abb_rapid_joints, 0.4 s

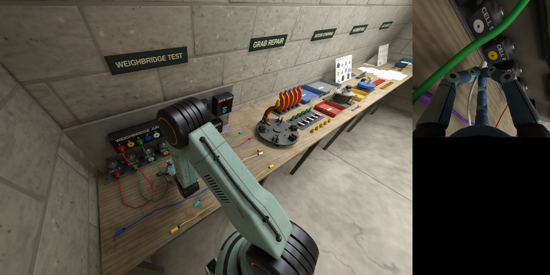R joints -14 46 131 10 -67 60, 543 102 908, 90 7 -43, 27 -85 44, 2, tips 0 -10 147, 5 3 145, -8 7 147. Torso joints 310. Base. Camera 40 167 1567, 62 -38 -69, -52 -85 0
MoveAbsJ [-14.2,46.2,131.0,10.4,-67.1,59.6], vmax, fine, tool0;
g_MoveTo 1.6;
Set_thumb [0.0,-9.7,146.8];
Set_index [5.4,2.7,144.9];
Set_middle [-8.0,6.9,146.7];
Set_torso [309.9];
Set_base [0.0,0.0,0.0];

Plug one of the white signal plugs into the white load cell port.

MoveAbsJ [-25.4,49.2,120.5,29.3,-60.3,55.6], vmax, fine, tool0;
g_MoveTo 0.0;
Set_thumb [0.0,-5.1,144.3];
Set_index [2.5,0.9,143.1];
Set_middle [-3.1,1.9,143.8];
